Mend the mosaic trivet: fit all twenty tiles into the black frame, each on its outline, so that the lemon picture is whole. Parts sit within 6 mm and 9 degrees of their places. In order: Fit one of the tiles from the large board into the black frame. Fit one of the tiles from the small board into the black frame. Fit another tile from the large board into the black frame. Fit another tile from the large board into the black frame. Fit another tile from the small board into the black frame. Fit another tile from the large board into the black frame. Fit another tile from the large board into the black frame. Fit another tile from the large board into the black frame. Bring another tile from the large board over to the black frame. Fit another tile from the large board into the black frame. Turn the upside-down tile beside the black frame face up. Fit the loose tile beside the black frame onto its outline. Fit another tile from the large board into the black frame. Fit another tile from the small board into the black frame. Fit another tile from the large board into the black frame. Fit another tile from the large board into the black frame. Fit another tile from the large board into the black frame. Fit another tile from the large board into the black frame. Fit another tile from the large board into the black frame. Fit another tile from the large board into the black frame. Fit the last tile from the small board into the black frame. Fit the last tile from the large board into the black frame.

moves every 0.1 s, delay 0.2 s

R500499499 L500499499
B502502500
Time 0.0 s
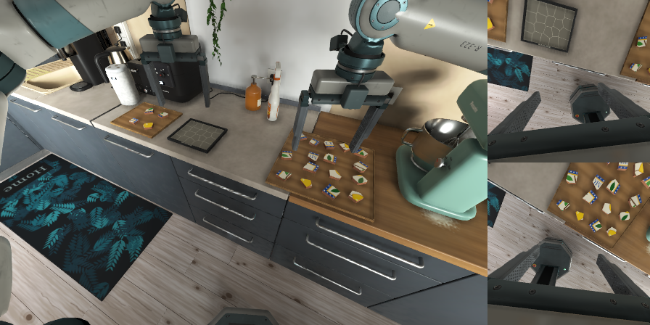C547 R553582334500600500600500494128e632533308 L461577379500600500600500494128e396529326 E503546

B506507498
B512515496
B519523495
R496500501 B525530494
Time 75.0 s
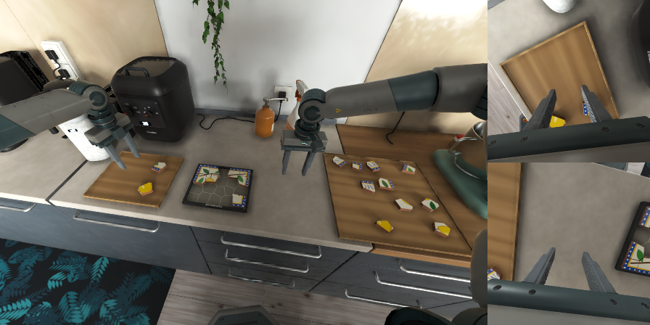C547 R557635360499600501400499509060e629540321 L396635374500600500542500591056e363562295 E494546

R583499496500502499500
R584499496e543510453
R584500495500502499500e539509452
R583499495500502499500e534510454
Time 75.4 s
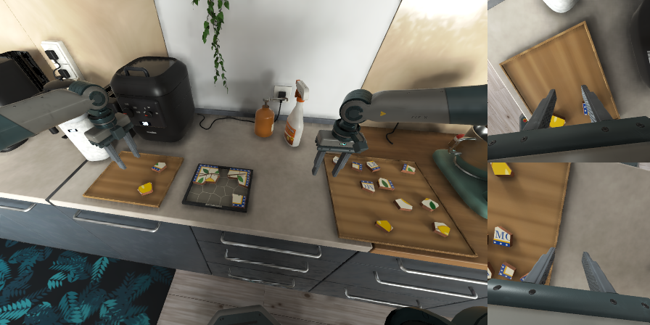C547 R584635359499600500401499510060e647544304 L396635374500600500542500591056e363562295 E494546

R583501495e530511455
R582502496500502499500e525512459
R577506496e520512465
R570508496500502500500e515510471
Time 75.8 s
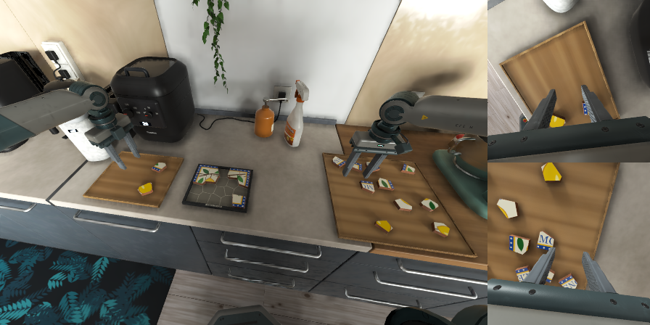C547 R612636358500600500401500512060e658547288 L396636374500600500542500591056e363563295 E494546

R558510496e510509480
R546511497500501499500
R531508498
R519506498
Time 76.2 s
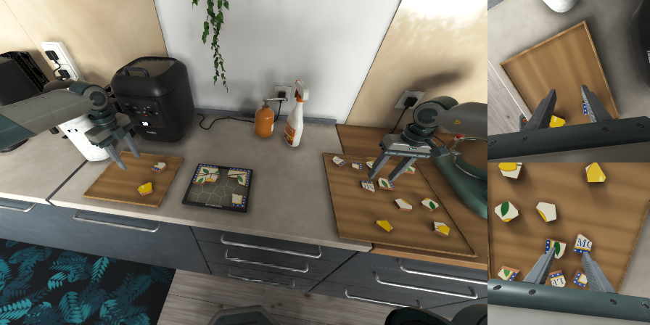C547 R633639357499600500401499514060e662550279 L396635374500600500542500591056e363563295 E494546

hold
R503500499
hold
hold
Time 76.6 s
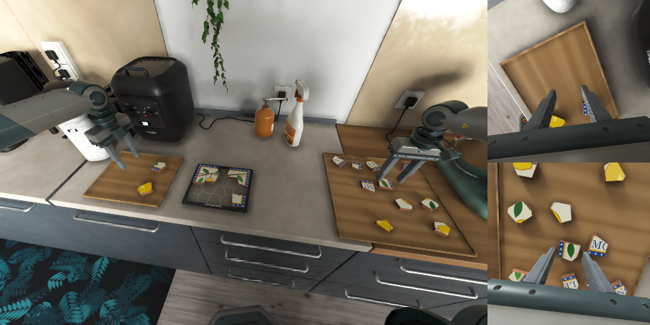C547 R638641356500600500401500514060e663551277 L396635374500600500542500591056e363562295 E494546

hold
hold
hold
R498498499
R497498499
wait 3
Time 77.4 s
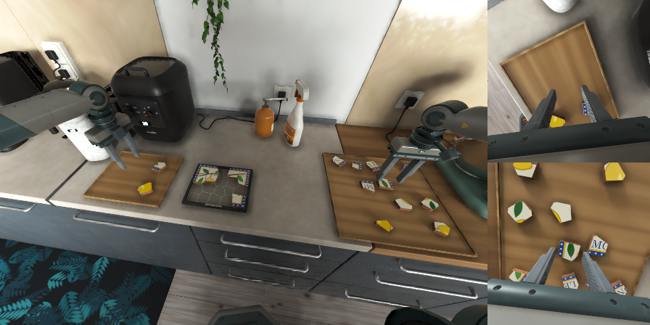C547 R637641356500600500401500514060e663551278 L396635374500600500542500591056e363562295 E494546

hold
R500508498
R500516498
R500518498
R499513499
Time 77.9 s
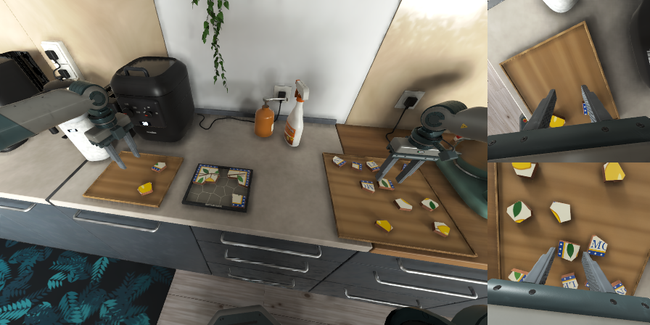C547 R637643356500600500401500514060e663552278 L396635374500600500542500591056e363562295 E494546

hold
R499501499500501500460
R500499499500501500460
R500498499500500500460
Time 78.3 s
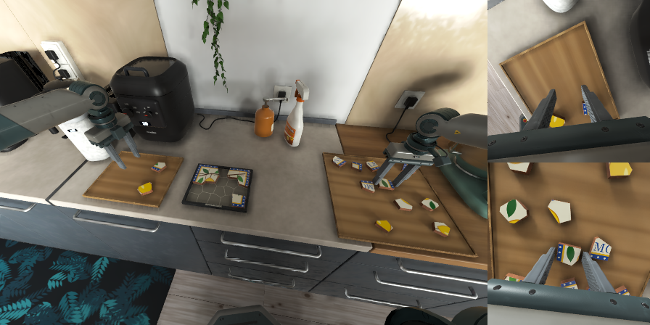C547 R637646356500600500401500514060e662553279 L396635374500600500542500591056e363562295 E494546

R500499499500500500490
R499497499500500500490
R497489498500500500490
R493479498
R481473498
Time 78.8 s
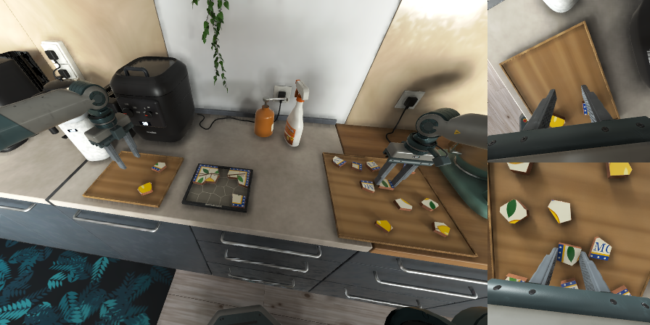C547 R637646356500600500401500515048e662552279 L396635374500600500542500591056e363562295 E494546

R467472497
R448477497e492489517
R435483495500500500500e487487526
R424490494e483486533
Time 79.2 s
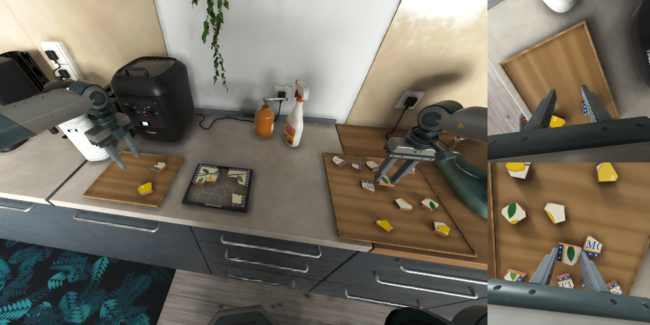C547 R633640356500600500401500515048e662551279 L396635374500600500542500591056e363562295 E494546

R419494494e477487541
R417497494e473487545
R416498494e468489549
R416499494e463488551
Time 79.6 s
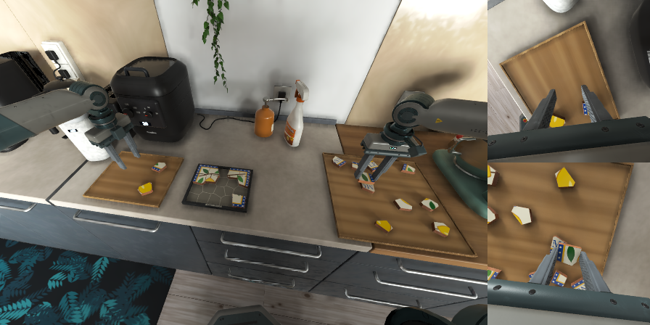C547 R606636355501600500401501515048e656546291 L396636374500600500542500591056e363563295 E494546

R416499494e456489554
R416499494e452490554
R416499494e446491554
R416499494e443494552
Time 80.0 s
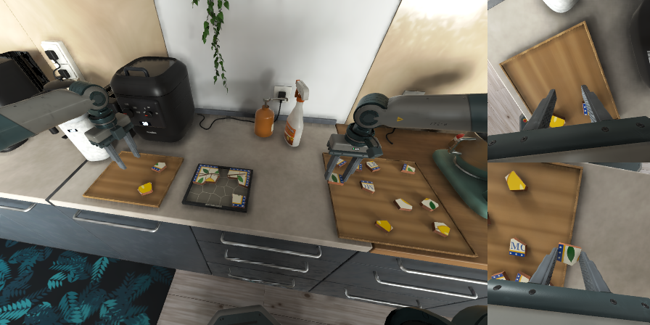C547 R579635353501600500401501515048e643542308 L396635374500600500542500591056e363562295 E494546

R416499493e437493550
R417499494
R417499494
R417500494
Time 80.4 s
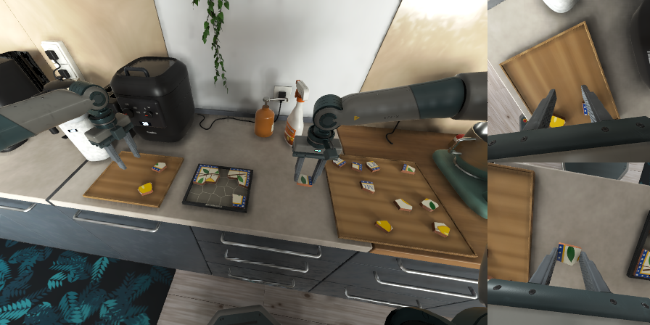C547 R551636352501600500401501515048e623539325 L396636374500600500542500591056e363563295 E494546

R417502494e425502535
R422505494e428503529
R429509494
R441511495
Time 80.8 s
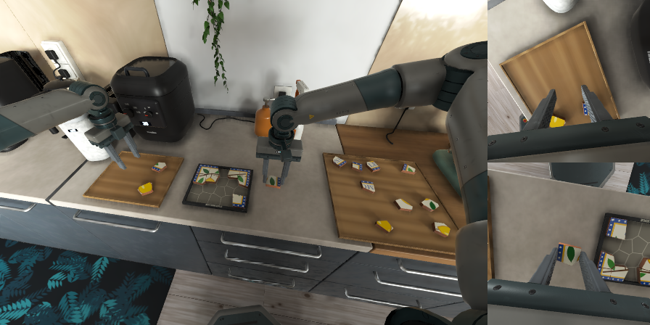C547 R524636350501600500401501515048e599539337 L396635374500600500542500591056e364562295 E494546

R454511496
R470509498
R482506498
hold
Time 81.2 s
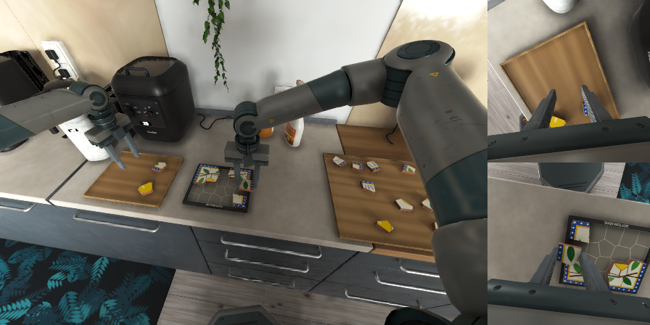C547 R505640349501600500401501515048e583542342 L397636374500600500542500591056e364562295 E494546

R498501499
hold
hold
R501499499500501500500
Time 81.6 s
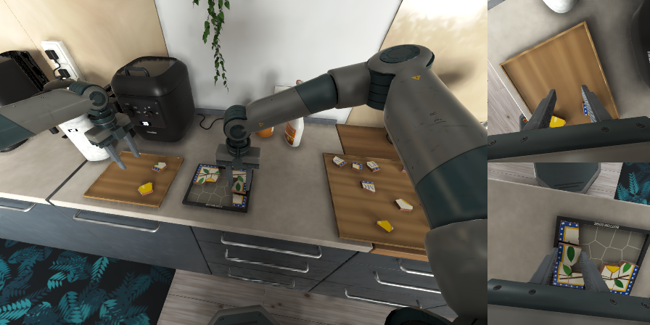C547 R501641349500600500401500515048e581543342 L397635374500600500542500591056e364562295 E494546

R501500499
R502503499
R502507500
R502510500
R502511500
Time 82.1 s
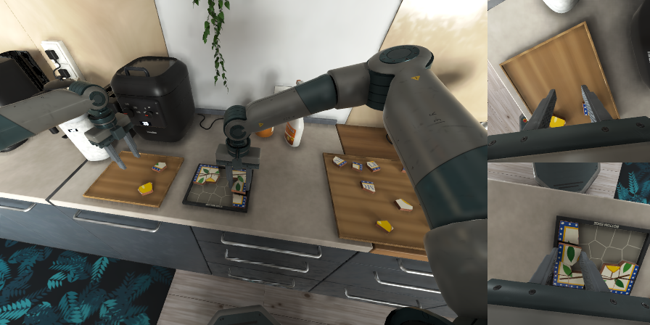C547 R501642349500600500401500516048e581544342 L397636374500600500542500591056e364562295 E494546

R503510499
R504507499
R504504499
hold
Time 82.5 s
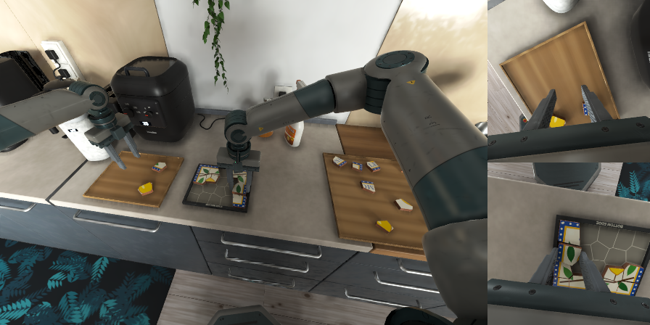C547 R502646349500600500401500516048e581546343 L397636374500600500542500591056e364562295 E494546

hold
hold
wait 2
R502499499
R503500499
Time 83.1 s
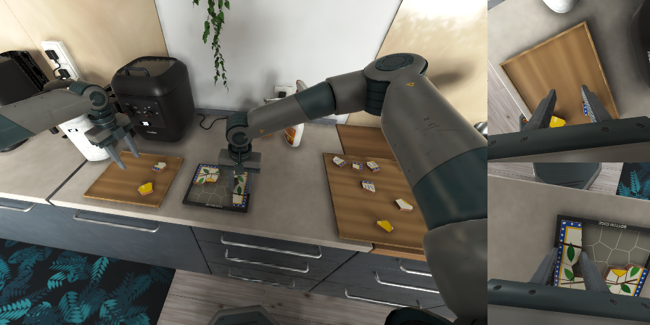C547 R502646349500600500401500516048e581547343 L397636374500600500542500591056e364562295 E494546

hold
hold
hold
R502499499500500500510
R502499499500500500505
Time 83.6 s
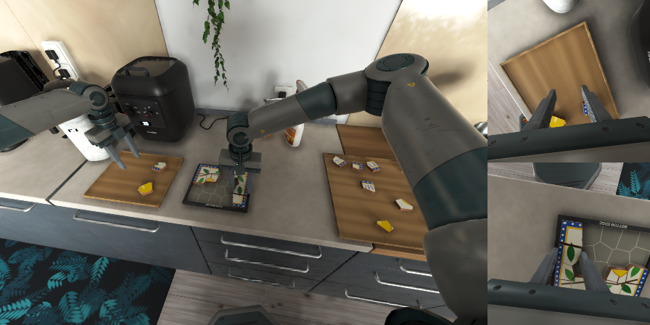C547 R503647349500600500401500515048e581547342 L397636374500600500542500591056e364562295 E494546

hold
hold
R502494499
R504485499
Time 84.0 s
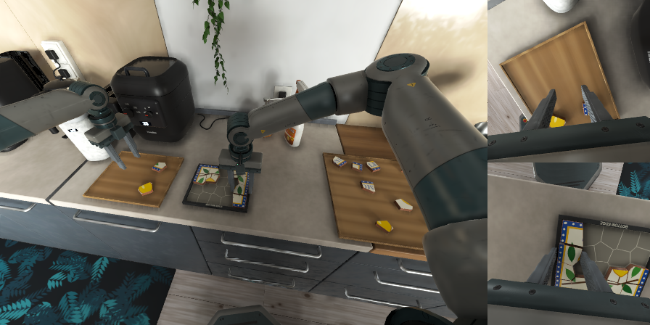C547 R503647349500600500401500515053e582547342 L397635374500600500542500591056e364562295 E494546

R512476502
R525472505500502500500e524481493
R542475509500503500500e538483489
R560482512500504500500e552487484
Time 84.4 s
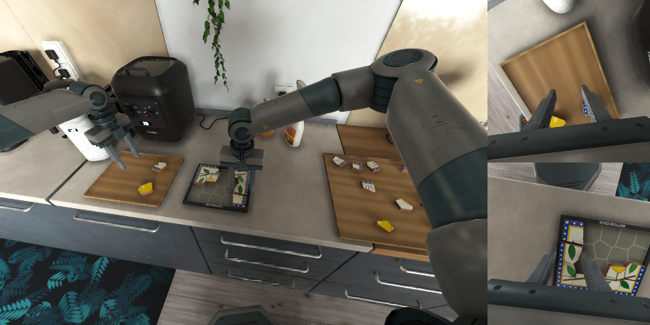C547 R505640350500600500401500516054e586543341 L397636374500600500542500591056e364562295 E494546

R574491515500505499497
R584500520500506498500
R585505521500506498500
R582502520500506498500e558503471
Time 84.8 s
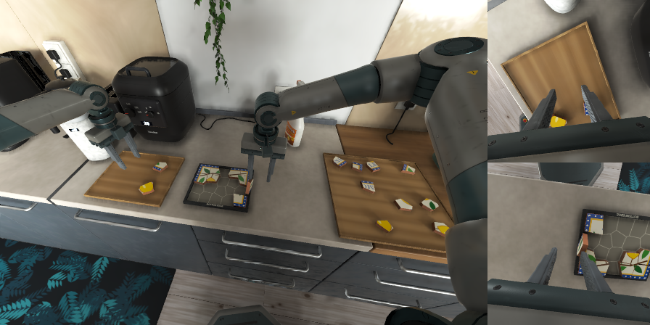C547 R526635355498600500402498521051e605539335 L397635374500600500542500591056e364563296 E494546

R581498518500505498500e555503469
R581497517500505499500e552504467
R582498518500506499496e550505465
R582499519500506499500e544506466
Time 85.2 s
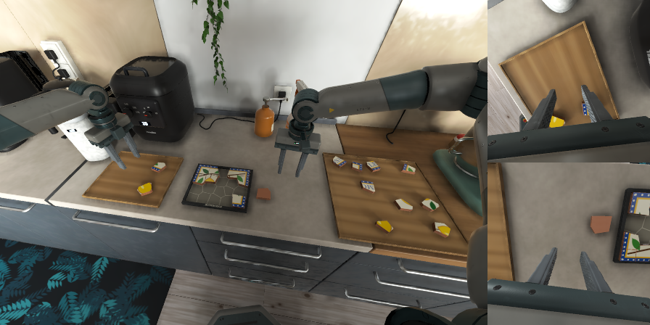C547 R552636361500600500404500527051e625541324 L396635374500600500542500591056e364562295 E494546

R581500519500506499500e539506467
R581500519500505499500e534507469
R581500519501506499500e530508471
R580501519501506500500e525509475
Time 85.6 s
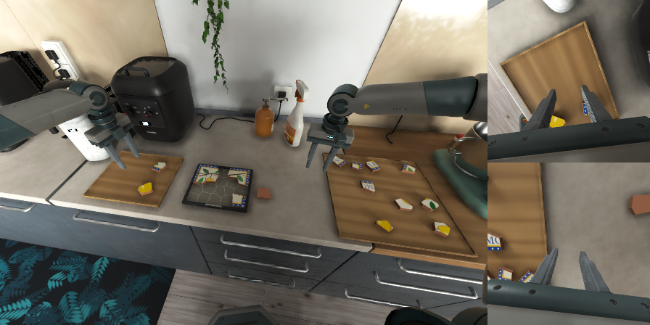C547 R579635368500600500406500533047e639543312 L396635374500600500542500591056e363562295 E494546

R578503517501506500500
R573507516500505499500
R564510514500504499500
R551511512500503499500
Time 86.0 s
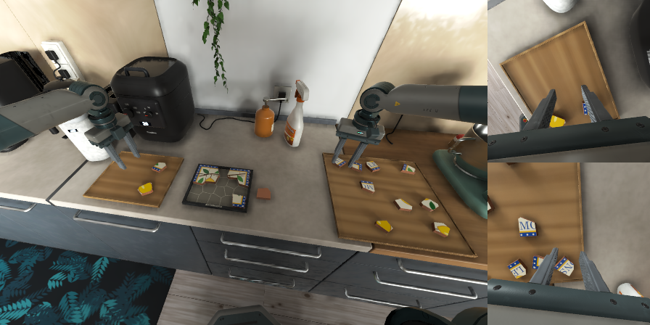C547 R605637374499600500408499539047e648546303 L396636374500600500542500591056e363563295 E494546

R537510509501502499500
R523507505501502499500
R513504502
hold
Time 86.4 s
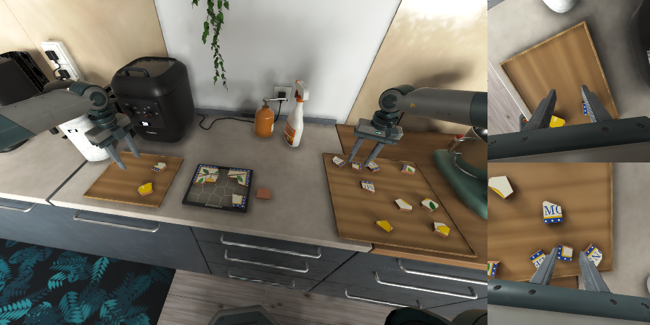C547 R619641378500600500409500542047e649549301 L396636374500600500542500591056e363563295 E494546

hold
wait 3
R498498499
hold
R498498499
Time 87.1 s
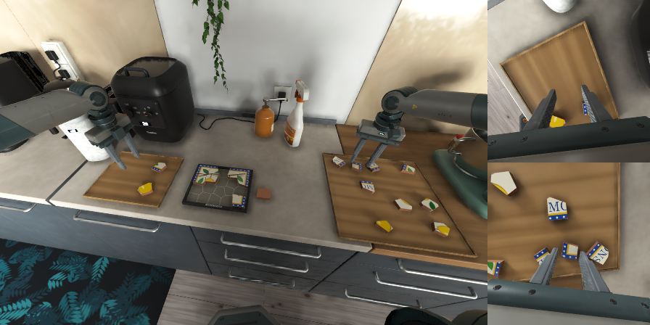C547 R621641378500600500409500543047e650549301 L396636374500600500542500591056e363563295 E494546

hold
R499499499
R499499499
hold
R499500499
R499508499
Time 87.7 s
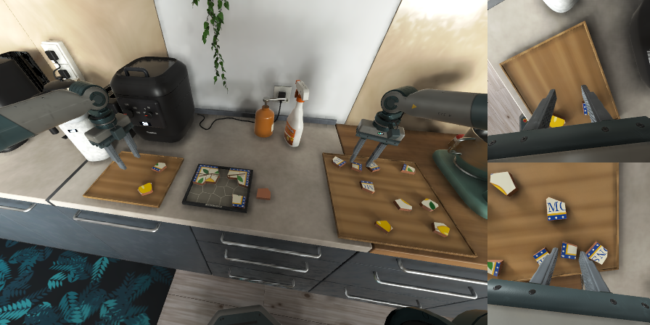C547 R620641378500600500409500543047e650549301 L396636374500600500542500591056e363563295 E494546

R499515498
R500517498
R500512498
R500505499
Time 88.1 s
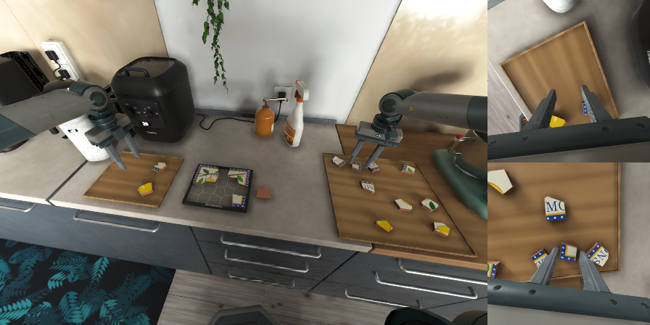C547 R620645378500600500409500542047e649551302 L396636374500600500542500591056e363563295 E494546

R500501499500500500460
R500500499500500500460
R500499499500500500490
R500499499500500500490
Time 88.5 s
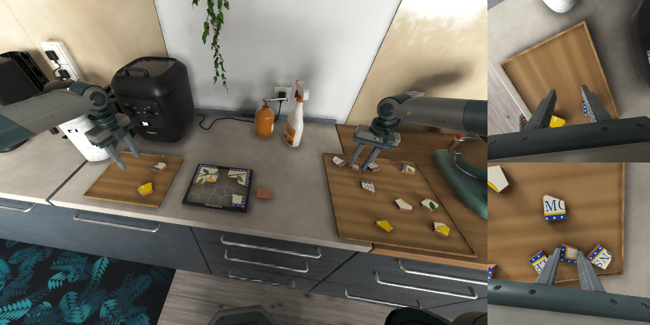C547 R620647378500600500409500542036e649552302 L396636374500600500542500591056e363563295 E494546

R499498499500500500490
R497490498500499500500e498495502
R493480497500496500500e498489501
R482473495500489500500
R468471492500480500500
R450476488500470500500
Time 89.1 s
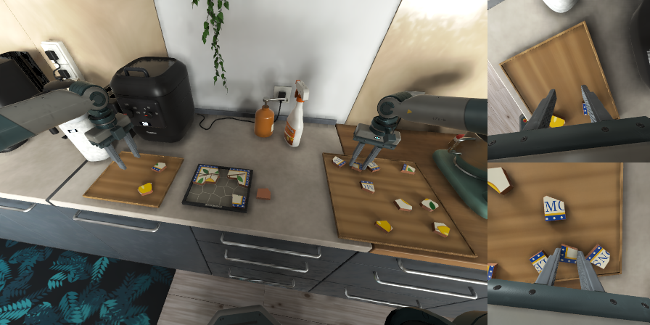C547 R619643378500600500408500540036e649549301 L396635374500600500542500591056e363563295 E494546

R436482485500462500500
R426490482500455500500e480492523
R421495481500452500500e475493528
R419498481499450501500e470494532
